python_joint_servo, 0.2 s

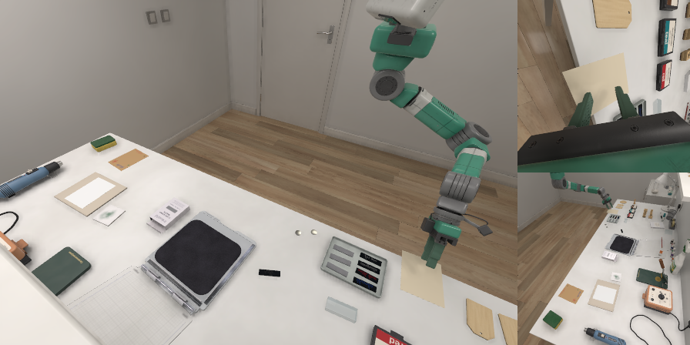R joints -93 66 93 108 -56 -63 71, 483 279 796, 54 3 -84, 84 4 54, 41. Torso joints 41. Base. Camera 1055 27 1422, -67 -37 -64, -50 87 2
arm.servo_j([-1.624, 1.158, 1.620, 1.884, -0.980, -1.104, 1.232])
arm.gripper.move(0.041)
torso.move(0.041)
base.move(0.000, 0.000, 0.000)

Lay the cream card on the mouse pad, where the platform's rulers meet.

arm.servo_j([-1.806, 1.080, 1.690, 2.023, -0.864, -0.981, 1.250])
